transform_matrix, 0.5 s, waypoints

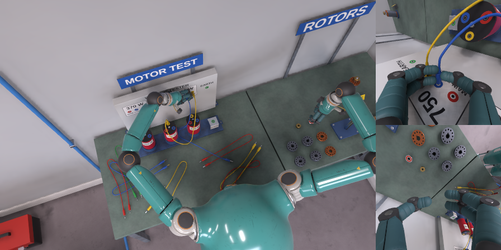R 358 -493 272, 9 20 -98, -71 70 7, 22, tips 0 -20 129, 12 19 131, -12 19 131. L 659 33 243, 21 -69 -69, 1 71 -70, 4, tips 0 12 131, 12 -8 131, -12 -10 132. Base. Camera -92 202 1548, 42 -9 -90, -30 -95 -5
right matrix: -0.697 -0.711 0.092 0.358 -0.688 0.699 0.195 -0.493 -0.203 0.072 -0.976 0.272; gripper: 0.022; thumb: 0.000 -0.020 0.129; index: 0.012 0.019 0.131; middle: -0.012 0.019 0.131
left matrix: -0.977 0.011 0.214 0.659 -0.143 0.709 -0.690 0.033 -0.160 -0.705 -0.691 0.243; gripper: 0.004; thumb: 0.000 0.012 0.131; index: 0.012 -0.008 0.131; middle: -0.012 -0.010 0.132
base: 0.000 0.000 0.000

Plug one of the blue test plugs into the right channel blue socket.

right matrix: -0.697 -0.711 0.092 0.358 -0.688 0.699 0.195 -0.493 -0.203 0.073 -0.976 0.271; thumb: 0.000 -0.021 0.129; middle: -0.012 0.019 0.130
left matrix: -0.976 0.012 0.218 0.671 -0.145 0.709 -0.690 0.034 -0.163 -0.705 -0.690 0.243; gripper: 0.000; thumb: 0.000 -0.005 0.119; index: 0.012 0.004 0.123; middle: -0.012 0.005 0.123
